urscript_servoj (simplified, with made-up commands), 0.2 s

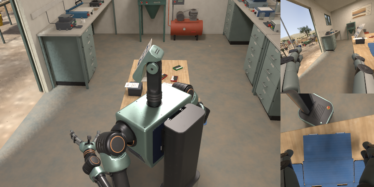R joints -11 38 117 54 -102 -10, 332 -306 827, -12 25 -96, 87 49 2, 126, tips 0 -93 133, 12 92 135, -12 92 135. L joints -35 12 138 68 -23 19, 433 149 1038, 88 -47 0, -46 -85 -27, 126, tips 0 75 145, 12 -74 147, -12 -74 147. Torso joints 723. Base. Camera -480 616 1955, 58 -59 -56, -72 -69 -4
right: servoj([-0.1916, 0.6675, 2.0384, 0.9503, -1.7813, -0.1702])
right: rq_move(0)
right: set_thumb([0.000, -0.093, 0.133])
right: set_index([0.012, 0.092, 0.135])
right: set_middle([-0.012, 0.092, 0.135])
left: servoj([-0.6088, 0.2169, 2.4137, 1.1840, -0.3929, 0.3283])
left: rq_move(0)
left: set_thumb([0.000, 0.075, 0.145])
left: set_index([0.012, -0.074, 0.147])
left: set_middle([-0.012, -0.074, 0.147])
set_torso([0.723])
set_base([0.000, 0.000, 0.0000])

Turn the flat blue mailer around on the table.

right: servoj([-0.1937, 0.6557, 2.0283, 0.9357, -1.7773, -0.1821])
right: set_thumb([0.000, -0.093, 0.134])
set_base([0.000, 0.000, 0.0001])
